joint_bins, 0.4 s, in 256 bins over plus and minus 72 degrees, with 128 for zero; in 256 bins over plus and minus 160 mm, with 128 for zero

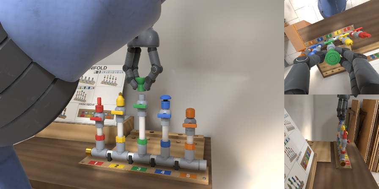R joints 139 34 -112 126 -70 36 100, 572 -108 1108, 0 4 -100, 16 99 4, 16, tips 0 -21 176, 15 17 178, -15 18 178. Torso joints 569. Camera -35 -471 1168, 85 51 -14, 51 -86 -1

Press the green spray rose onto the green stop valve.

126 127 127 127 127 129 127 3 128 128 128 128 128 128 128 128 128 128
